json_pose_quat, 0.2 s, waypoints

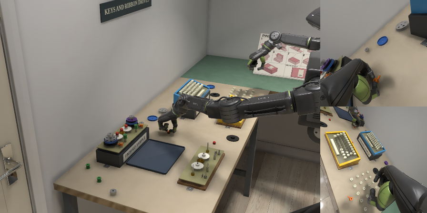R 385 -559 995, 1 0 -100, 86 50 1, 10, tips 17 29 106, 17 65 108, 6 43 74, -10 40 66, -21 39 59. L 687 67 826, 0 -1 -100, -100 8 0, 3, tips 18 -31 107, 19 -54 108, 6 -44 69, -10 -41 61, -21 -40 55. Base. Camera 87 1541 1687, 36 -84 -41, -92 -40 0
{"right": {"position": [0.385, -0.559, 0.995], "rotation": [0.002, 0.498, 0.867, 0.002], "gripper": 0.010, "thumb": [0.017, 0.029, 0.106], "index": [0.017, 0.065, 0.108], "middle": [0.006, 0.043, 0.074], "ring": [-0.010, 0.040, 0.066], "little": [-0.021, 0.039, 0.059]}, "left": {"position": [0.687, 0.067, 0.826], "rotation": [0.003, 0.676, -0.737, 0.001], "gripper": 0.003, "thumb": [0.018, -0.031, 0.107], "index": [0.019, -0.054, 0.108], "middle": [0.006, -0.044, 0.069], "ring": [-0.010, -0.041, 0.061], "little": [-0.021, -0.040, 0.055]}, "base": [0.000, 0.000, 0.000]}

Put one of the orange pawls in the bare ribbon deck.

{"right": {"position": [0.385, -0.559, 0.994], "thumb": [0.018, 0.029, 0.107], "index": [0.017, 0.065, 0.107], "middle": [0.006, 0.044, 0.074], "ring": [-0.010, 0.040, 0.065]}, "left": {"position": [0.681, 0.074, 0.840], "rotation": [0.001, 0.679, -0.735, 0.001], "gripper": 0.000, "thumb": [0.018, -0.033, 0.105], "index": [0.020, -0.049, 0.105], "middle": [0.006, -0.044, 0.065], "ring": [-0.010, -0.041, 0.058], "little": [-0.021, -0.041, 0.052]}}
